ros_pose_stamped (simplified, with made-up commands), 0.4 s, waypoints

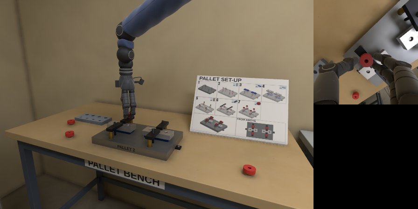R 661 -317 965, 0 0 -100, -89 -46 0, 40, tips 0 -32 177, 15 30 178, -15 30 178. Base. Camera -187 -543 1239, 96 10 -26, 10 -99 1
pose: {position: {x: 0.6613, y: -0.3172, z: 0.9651}, orientation: {x: -0.853, y: 0.522, z: 0.000, w: 0.000}}
gripper: {position: 0.0396}
thumb: {thumb_x: 0.0000, thumb_y: -0.0317, thumb_z: 0.1769}
index: {index_x: 0.0152, index_y: 0.0304, index_z: 0.1778}
middle: {middle_x: -0.0152, middle_y: 0.0304, middle_z: 0.1777}
base: {forward: 0.0000, left: 0.0000, turn_left: 0.000}

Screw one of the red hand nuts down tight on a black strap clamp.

pose: {position: {x: 0.6603, y: -0.3166, z: 0.9649}, orientation: {x: -0.989, y: 0.150, z: 0.002, w: 0.000}}
gripper: {position: 0.0397}
thumb: {thumb_x: 0.0000, thumb_y: -0.0318, thumb_z: 0.1768}
index: {index_x: 0.0152, index_y: 0.0302, index_z: 0.1778}
middle: {middle_x: -0.0152, middle_y: 0.0298, middle_z: 0.1777}
